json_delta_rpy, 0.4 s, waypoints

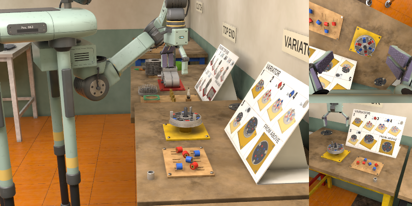R 452 -289 250, 0 0 -100, 0 100 0, 120. Base. Camera -174 -1504 555, 39 87 -30, 91 -41 -1

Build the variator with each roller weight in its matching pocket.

{"arm": {"position": {"x": -13.4, "y": -48.2, "z": -24.1}, "rotation": {"roll": 0.0, "pitch": 0.0, "yaw": -10.9}, "grip": 0.67}}
